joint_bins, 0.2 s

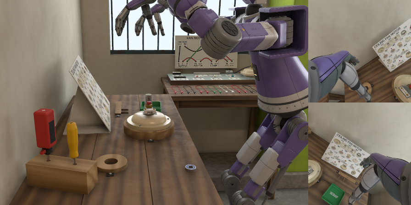R joints 107 56 -51 118 -109 102 -127, 481 -215 384, 0 0 -100, 100 0 0, 96, tips 15 -12 123, 21 106 124, 4 106 125, -13 107 122. L joints 107 39 -42 98 59 -108 40, 553 201 423, 0 0 -100, -100 0 0, 96, tips 15 12 123, 21 -106 124, 4 -106 125, -13 -107 122. Torso joints 457. Base. Camera 575 1310 509, -7 -95 -29, -100 7 1

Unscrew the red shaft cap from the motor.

128 128 128 128 128 128 128 255 128 128 128 128 128 128 128 128 128 128 128 128 128 128 128 128 128 128 128 255 128 128 128 126 128 128 128 140 128 128 134 129 128 128 128 128
